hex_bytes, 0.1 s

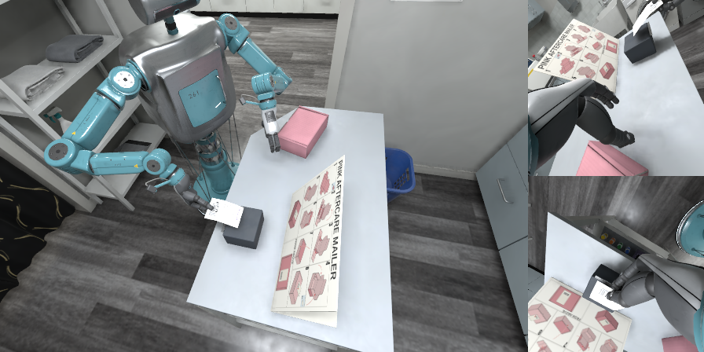R -231 700 388, 86 17 -48, -15 99 8, 0, tips 14 42 124, 19 51 125, 5 52 125. L -27 708 681, -1 100 3, -30 -3 95, 65, tips 15 -7 125, 22 -87 125, 4 -87 125. Base. Camera 833, -6 81 59, 100 8 0

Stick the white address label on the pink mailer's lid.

800800800800800800FFB8008008008008008008008008008008008008008008005228008008008008008008008008007F881680B
